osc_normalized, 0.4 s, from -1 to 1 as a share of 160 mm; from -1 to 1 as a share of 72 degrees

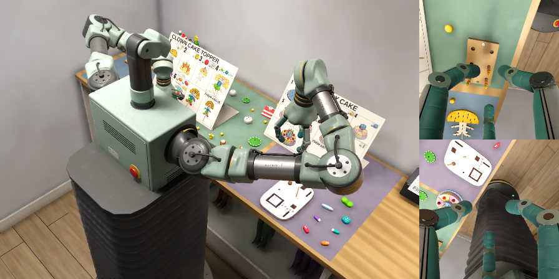R 331 -328 1172, 0 0 -100, -100 -5 0, 53, tips 0 -35 147, 30 17 147, -30 18 146. L 374 320 873, 0 -1 -100, -76 -65 0, 58, tips 0 23 147, 20 -11 147, -56 -33 147. Base. Camera -528 -752 2018, 54 49 -68, 70 -72 4

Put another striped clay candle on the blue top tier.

[0.000, 0.000, 0.000, 0.000, 0.000, 0.000, 0.25, 0.000, 0.000, 0.000, 0.000, 0.000, 0.000, 0.000, 0.000, 0.000, -0.002, 0.056, -0.012, 0.004, 0.005, 0.017, 0.19, 0.000, 0.000, 0.000, 0.000, 0.000, 0.000, 0.000, 0.000, 0.000, 0.000, 0.000, 0.000]
